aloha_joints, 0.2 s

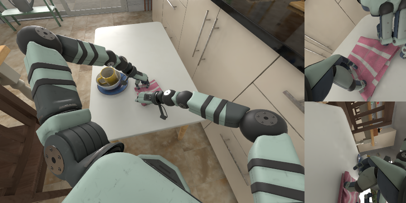R joints 91 -10 67 80 10 -7 -118, 382 279 576, 25 41 -88, -48 84 26, 27, tips 13 12 104, 13 67 106, 5 36 62, -8 34 55. L joints 136 57 7 100 7 -25 -89, 473 335 566, -5 -5 -100, -69 73 0, 24, tips 12 -13 104, 13 -63 105, 5 -37 61, -8 -34 55. Torso joints 407. Camera 112 40 1127, 46 29 -84, 54 -84 0
[2.371, 0.996, 0.131, 1.750, 0.118, -0.428, -1.552, 0.30, 0.012, -0.013, 0.104, 0.013, -0.063, 0.105, 0.005, -0.037, 0.061, -0.008, -0.034, 0.055, 1.587, -0.167, 1.173, 1.398, 0.178, -0.128, -2.061, 0.33, 0.013, 0.012, 0.104, 0.013, 0.067, 0.106, 0.005, 0.036, 0.062, -0.008, 0.034, 0.055, 0.407]

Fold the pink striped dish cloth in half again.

[2.363, 0.999, 0.131, 1.749, 0.114, -0.427, -1.554, 0.00, 0.014, -0.035, 0.100, 0.015, -0.044, 0.101, 0.005, -0.037, 0.059, -0.008, -0.034, 0.053, 1.587, -0.167, 1.173, 1.399, 0.178, -0.128, -2.061, 0.34, 0.013, 0.012, 0.105, 0.013, 0.067, 0.106, 0.005, 0.036, 0.062, -0.008, 0.033, 0.055, 0.407]
